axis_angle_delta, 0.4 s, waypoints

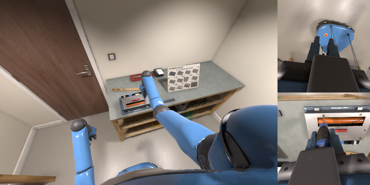R 663 -242 1055, 1 0 -100, -17 99 0, 30. L 414 235 1005, 0 0 -100, 0 -100 0, 22. Base. Head -16 49. Camera 104 -21 1767, 63 -18 -76, -28 -96 0

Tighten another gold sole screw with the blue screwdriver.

right position: 0.0 0.0 0.7; rotation: 0.00 0.00 1.00 15.3; gripper: 0.0
left position: 0.1 0.0 0.0
